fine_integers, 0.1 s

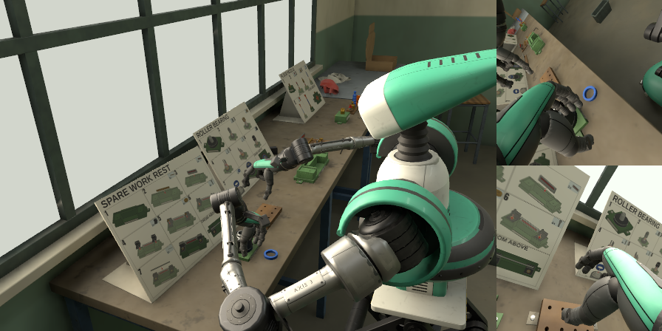R 509 -210 126, 27 10 -96, 93 -27 24, 69, tips 15 4 124, 24 89 126, 7 89 125, -10 39 65, -21 39 59. L 417 27 80, 10 2 -99, 18 98 4, 50, tips 15 -17 124, 21 -81 125, 4 -83 125, -12 -82 122, -27 -84 109. Base. Camera -14 896 782, 40 -81 -42, -90 -43 -3
50878,-20967,12633,23925,18477,4286,6928,1509,445,12447,2385,8868,12554,652,8878,12540,-991,3946,6467,-2136,3912,5888,41727,2704,8001,2811,30286,402,5008,1533,-1692,12447,2050,-8137,12537,408,-8263,12488,-1214,-8225,12177,-2748,-8416,10936,0,0,0

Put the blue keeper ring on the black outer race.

51727,-26007,13309,23291,17902,4000,6950,1520,428,12449,2382,8889,12553,657,8897,12542,-991,4046,6567,-2116,3893,5948,40262,-2180,6760,3413,30850,247,5403,1528,-1204,12440,2054,-8045,12537,408,-8157,12541,-1217,-8205,12176,-2747,-8421,10934,17,11,1
